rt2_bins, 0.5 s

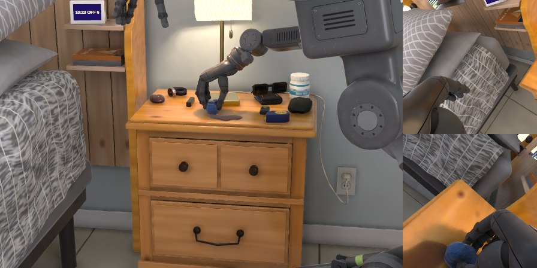R 600 -362 23, 10 5 -99, 88 47 12, 19, tips 15 25 125, 22 59 126, 4 58 126, -13 53 122, -27 54 109. L 599 -57 307, 0 0 -100, -100 0 0, 96, tips 15 12 123, 21 -106 124, 4 -106 125, -13 -107 122, -28 -104 102. Camera -396 1256 549, 51 -80 -31, -84 -53 0

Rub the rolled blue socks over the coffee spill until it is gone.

0 78 109 128 128 128 128 247 128 128 128 128 128 128 128 128 128 128 128 128 128 128 128 128 128 128 128 128 128 0 128 128 128 128 128 128 128 128 128 128 128 128 128 128 128
